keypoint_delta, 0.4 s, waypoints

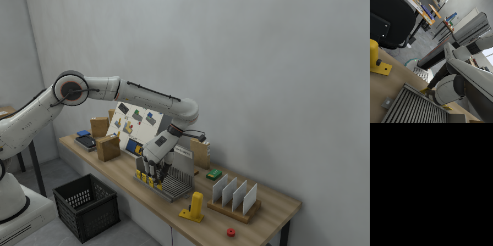R -120 570 905, -12 98 13, -78 -1 -63, 0, tips 22 55 176, 24 75 178, 9 64 89, -15 61 80, -31 60 72. Base. Camera 643, -1 35 94, 100 3 0

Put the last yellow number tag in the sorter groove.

R501507500495499502495499502t503511497i501489496m500500500r500501500l501500500
